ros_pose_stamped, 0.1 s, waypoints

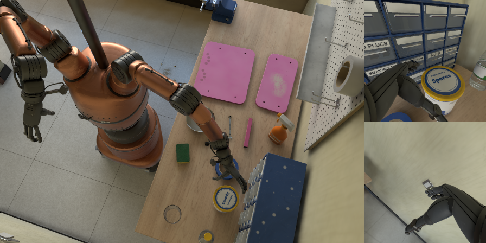R 423 72 583, 0 0 -100, 100 0 0, 81, tips 13 -10 103, 18 89 104, 3 90 105, -11 90 102. L 328 718 122, 72 -6 -70, -12 -99 -4, 81, tips 13 31 89, 18 -110 89, 3 -111 91, -10 -111 87. Camera 643 626 1519, -37 -13 -92, -31 95 -1
right_pose: {position: {x: 0.4230, y: 0.0725, z: 0.5827}, orientation: {x: -0.707, y: -0.707, z: 0.000, w: 0.000}}
right_gripper: {position: 0.0806}
right_thumb: {thumb_x: 0.0125, thumb_y: -0.0103, thumb_z: 0.1033}
right_index: {index_x: 0.0178, index_y: 0.0890, index_z: 0.1043}
right_middle: {middle_x: 0.0033, middle_y: 0.0896, middle_z: 0.1053}
right_ring: {ring_x: -0.0106, ring_y: 0.0899, ring_z: 0.1022}
left_pose: {position: {x: 0.3282, y: 0.7180, z: 0.1216}, orientation: {x: 0.919, y: -0.063, z: 0.390, w: 0.006}}
left_gripper: {position: 0.0806}
left_thumb: {thumb_x: 0.0125, thumb_y: 0.0314, thumb_z: 0.0889}
left_index: {index_x: 0.0175, index_y: -0.1104, index_z: 0.0895}
left_middle: {middle_x: 0.0032, middle_y: -0.1112, middle_z: 0.0906}
left_ring: {ring_x: -0.0104, ring_y: -0.1115, ring_z: 0.0874}

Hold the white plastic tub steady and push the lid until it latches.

right_pose: {position: {x: 0.4231, y: 0.0727, z: 0.5829}, orientation: {x: -0.707, y: -0.707, z: 0.000, w: 0.000}}
left_pose: {position: {x: 0.3281, y: 0.7180, z: 0.1116}, orientation: {x: 0.887, y: -0.043, z: 0.460, w: 0.003}}
left_thumb: {thumb_x: 0.0130, thumb_y: 0.0312, thumb_z: 0.0885}
left_index: {index_x: 0.0175, index_y: -0.1107, index_z: 0.0894}
left_middle: {middle_x: 0.0031, middle_y: -0.1114, middle_z: 0.0908}
left_ring: {ring_x: -0.0106, ring_y: -0.1124, ring_z: 0.0864}
